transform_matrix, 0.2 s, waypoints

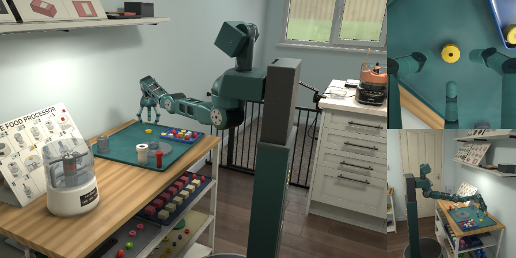R 631 -366 74, 0 0 -100, -45 89 0, 56, tips 0 -36 152, 32 18 152, -31 18 152. Base. Camera -258 1192 699, 35 -87 -35, -93 -38 2
matrix: -0.893 -0.450 -0.002 0.631 -0.450 0.893 -0.002 -0.366 0.003 -0.001 -1.000 0.074; gripper: 0.056; thumb: 0.000 -0.036 0.152; index: 0.032 0.018 0.152; middle: -0.031 0.018 0.152
base: 0.000 0.000 0.000

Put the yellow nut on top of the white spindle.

matrix: -0.892 -0.451 -0.006 0.632 -0.451 0.893 -0.005 -0.364 0.007 -0.001 -1.000 0.055; gripper: 0.046; thumb: 0.000 -0.032 0.152; index: 0.027 0.015 0.151; middle: -0.026 0.015 0.151
base: 0.000 0.000 -0.001
